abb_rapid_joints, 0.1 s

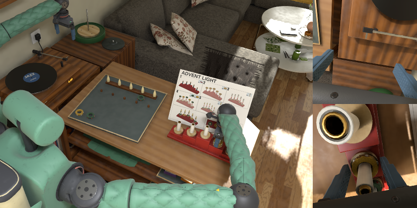R joints 110 68 -114 99 -84 83 -63, 754 -523 84, 0 0 -100, 100 3 0, 55. L joints 110 57 -97 76 98 -102 20, 860 544 291, 0 0 -100, 0 100 0, 110. Torso joints 495. Camera -398 -708 1361, 66 32 -69, 49 -87 6
T_ROB_R: MoveAbsJ [110.2,68.3,-114.2,99.3,-83.8,83.0,-62.9], vmax, fine, tool0;
T_ROB_R: g_MoveTo 55.0;
T_ROB_L: MoveAbsJ [110.3,56.8,-97.1,76.3,98.4,-102.0,19.8], vmax, fine, tool0;
T_ROB_L: g_MoveTo 110.0;
Set_torso [495.5];

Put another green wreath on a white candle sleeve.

T_ROB_R: MoveAbsJ [110.7,68.3,-113.7,99.3,-83.5,84.0,-61.9], vmax, fine, tool0;
